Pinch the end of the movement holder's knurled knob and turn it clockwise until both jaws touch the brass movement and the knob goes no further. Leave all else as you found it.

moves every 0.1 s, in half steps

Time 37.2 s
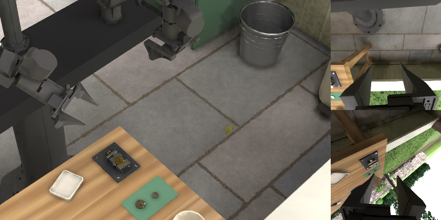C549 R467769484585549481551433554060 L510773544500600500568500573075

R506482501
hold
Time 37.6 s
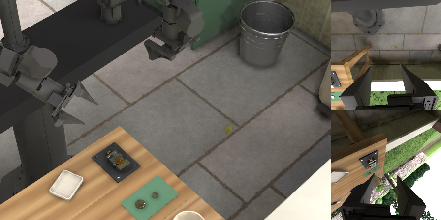C549 R467769484585549480551433554060 L510773544500600500568500573075

hold
hold
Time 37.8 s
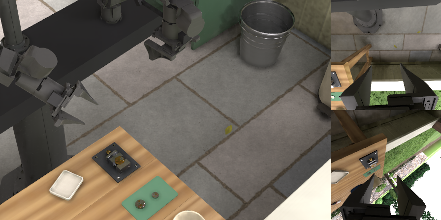C549 R467769484585549480551433554060 L510773544500600500568500573075

hold
hold
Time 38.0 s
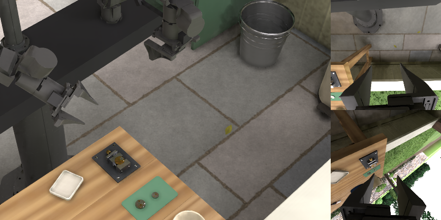C549 R467769484585549480551433554060 L510773544500600500568500573075

done
